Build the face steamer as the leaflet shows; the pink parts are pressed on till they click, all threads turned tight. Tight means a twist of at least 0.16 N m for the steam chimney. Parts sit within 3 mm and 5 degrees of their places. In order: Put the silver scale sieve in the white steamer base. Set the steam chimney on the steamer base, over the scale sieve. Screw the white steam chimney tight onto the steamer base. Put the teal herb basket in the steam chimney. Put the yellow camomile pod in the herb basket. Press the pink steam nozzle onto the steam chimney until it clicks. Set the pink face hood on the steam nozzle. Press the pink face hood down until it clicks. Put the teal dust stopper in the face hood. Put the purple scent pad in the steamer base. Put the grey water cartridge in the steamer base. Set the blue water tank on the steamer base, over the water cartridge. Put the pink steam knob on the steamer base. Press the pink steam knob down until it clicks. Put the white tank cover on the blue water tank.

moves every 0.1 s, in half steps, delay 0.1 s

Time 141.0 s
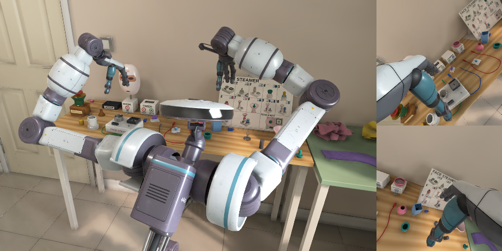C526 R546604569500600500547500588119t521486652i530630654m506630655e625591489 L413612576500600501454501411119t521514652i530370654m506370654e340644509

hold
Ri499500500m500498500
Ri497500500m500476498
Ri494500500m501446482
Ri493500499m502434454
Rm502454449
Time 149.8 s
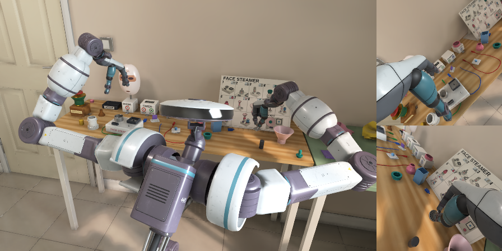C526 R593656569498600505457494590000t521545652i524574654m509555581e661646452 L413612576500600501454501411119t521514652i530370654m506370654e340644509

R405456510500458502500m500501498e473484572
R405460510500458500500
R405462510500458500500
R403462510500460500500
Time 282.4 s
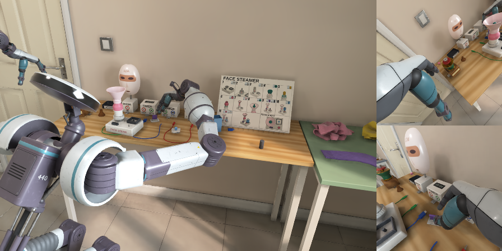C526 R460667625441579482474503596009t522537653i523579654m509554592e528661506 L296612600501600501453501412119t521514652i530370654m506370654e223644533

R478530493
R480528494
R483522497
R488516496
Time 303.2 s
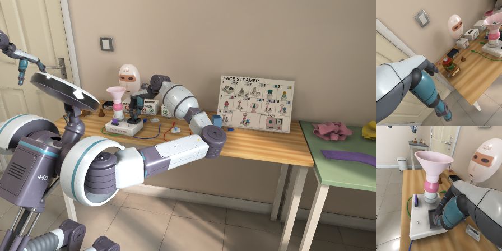C526 R428661596471593476434499575009t521537653i524576655m509556579e529650507 L296612600501600501453501412119t521514652i530370654m506370654e223644533

R502498499t500499500
R504488502t500495500i499505500m500500501
R509474506t500491500i498510499m500501504e499482503
R517456511t500489500i498512499m500499508e499470503
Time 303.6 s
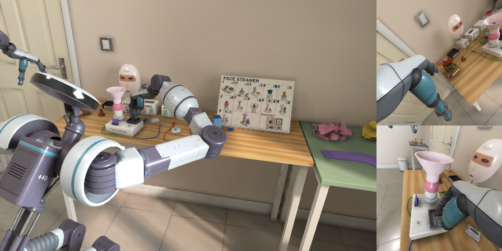C526 R428661596471593477433498575012t521535653i524578655m509556579e529650507 L296612600500600501453501412119t521514652i530370654m506370654e223644533

R528442513502504499500t500489500i498512500m500499505
R542438513502506499500t500489500i499511500m500499507
R560444511502508499500t500490500i499510500m500499506
R579452508502510496500t500494500m500500506
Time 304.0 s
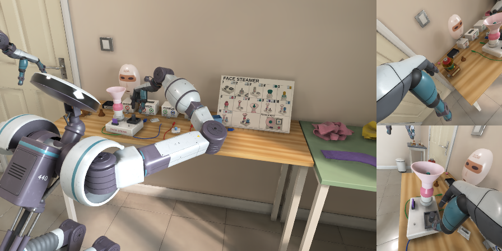C526 R433650598471593478435498576032t521521653i521594655m509555587e529644507 L296612600501600501453501412119t521514652i530370654m506370654e223644534

R595456507502510496500m500500503e520474465
R605464503502512496500e523476459
R608468501502512496500e524482456
R610476500504514495500e524488453
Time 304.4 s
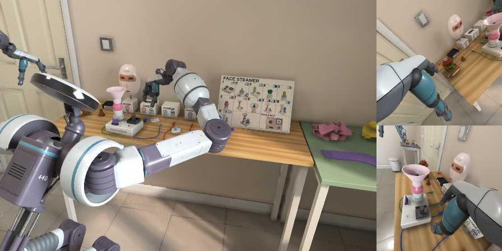C526 R451641600471594481440498580041t521515653i521600654m509554593e533640500 L296612600501600501453501412119t521514652i530370654m506370654e223644534

R612480499503514493500e523490451
R613484498503514493500e521490455
R612486496503514493500e519492456
R612490496503514493500e517494460
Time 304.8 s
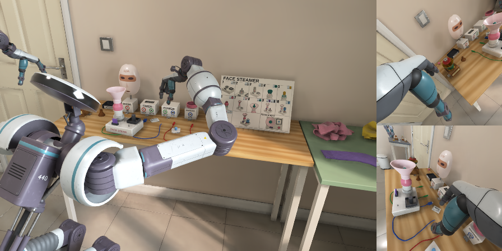C526 R474637600473595486449498586041t521515653i521600654m509554593e537637491 L296612600501600501453501412119t521514652i530370654m506370654e223644534

R610492497503516493500e515494461
R610494497501516494500e512494463
R611496494501514494500e511494469
R612498496503514493500e510494475
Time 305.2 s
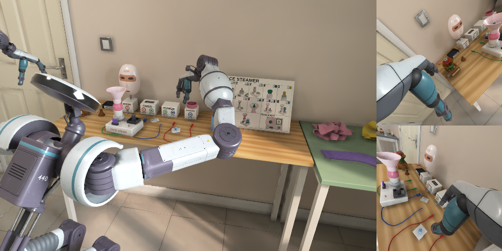C526 R497636599475596490458498591041t521515653i521600654m509554593e540636483 L296612600501600501453501412119t521514652i530370654m506370654e223644534

R612506496503514493500e510498475
R612506496503514493500e508496476
R611508494501514494500e506498480
R608518494501514494500e506502480
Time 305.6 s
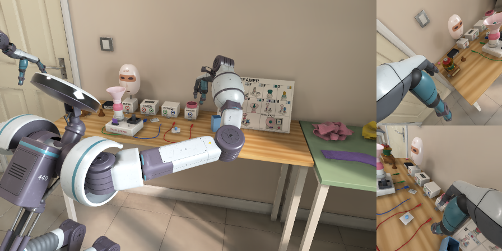C526 R520636598478597494467498594041t521515653i521600654m509554593e542636478 L296612600501600501453501412119t521514652i530370654m506370654e223644534

R604526494501512494500
R586534496501510494500
R565540498501508494500
R542546499501506494500
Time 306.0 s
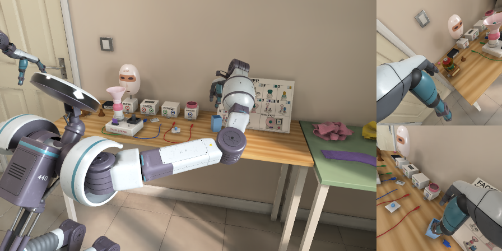C526 R541641597480598497475498597041t521515653i521600654m509554593e543637475 L296612600500600501453501412119t521514652i530370654m506370654e223644534

R525550498501506497500
R509546499
R502536499e505512485
R498520501
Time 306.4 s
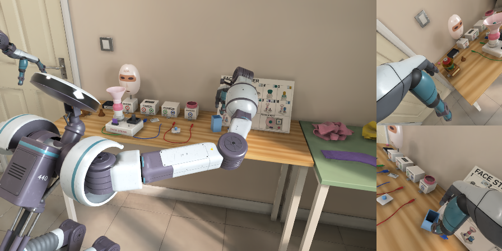C526 R547650597482598498479498598041t521515653i521600654m509554593e544641472 L296612600501600501453501412119t521514652i530370654m506370654e223644534

hold
hold
hold
hold
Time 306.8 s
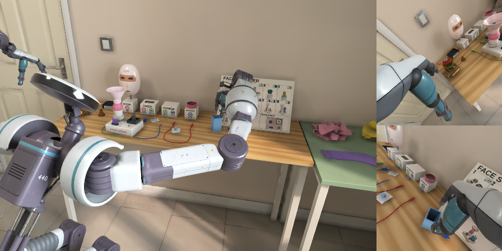C526 R547653597482598498479498598041t521515653i521600654m509554593e545642471 L296612600501600501453501412119t521514652i530370654m506370654e223644534

R497504499499502498500
R496512501
R496522501502502499500
R496530501502502499500
R493536500
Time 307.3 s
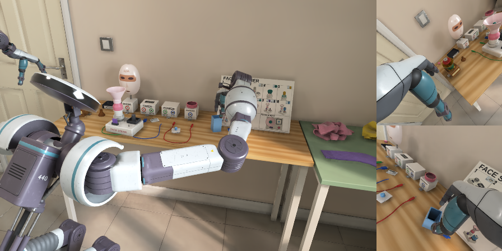C526 R546655597483599498480499598041t521515653i521600654m509554593e545643470 L296612600501600501453501412119t521514652i530370654m506370654e223644534

R493534500
R496528501
R497518499
hold
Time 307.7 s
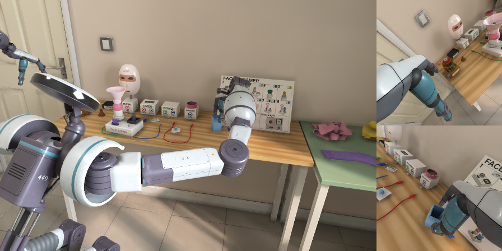C526 R545662597483599498480498598041t521515653i521600654m509554593e545646468 L296612600501600501453501412119t521514652i530370654m506370654e223644534

R500502500
hold
hold
Rt500505500i500496500
Rt500506500i500495500
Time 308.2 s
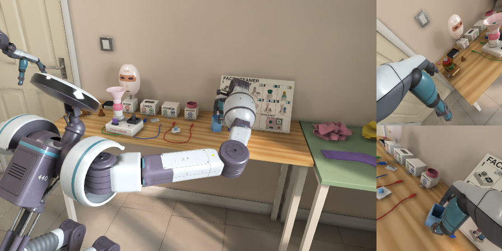C526 R545663597483599498480498598041t521515653i521600654m509554593e546647468 L296612600501600501453501412119t521514652i530370654m506370654e223644534

Rt500506500i500495500
Rt500504500i500495500
Rt500503500i500495500
Rt500503500i500495500
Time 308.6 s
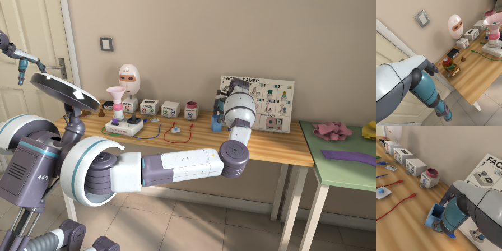C526 R545663597483599498480498598031t521522653i521593655m509554593e546647468 L296612600501600501453501412119t521514652i530370654m506370654e223644534

Rt501503500i501495500
Rt501504500i501495500
Rt500501500i500498500
Rt500506499i500494499m500500498
Rt500512498i501489498m500499496
Rt501514498i502487497
